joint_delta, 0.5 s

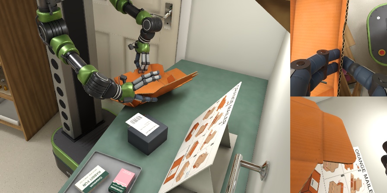R joints 10 -4 87 53 -74 -71, 538 -85 189, 56 83 3, 16 -14 98, 126, tips 0 -75 146, 12 74 147, -12 74 147. L joints -8 -27 110 15 -102 -13, 280 117 57, 30 -40 -87, -91 16 -39, 0, tips 0 9 144, 12 -5 146, -12 -6 145. Torso joints 745. Base. Camera 1133 -834 908, -51 59 -62, 75 67 2

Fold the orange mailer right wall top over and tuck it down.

R493607376505463450500i500500500m500500500 L441526483541528624500t500483491i500513494m500512494 B500500500
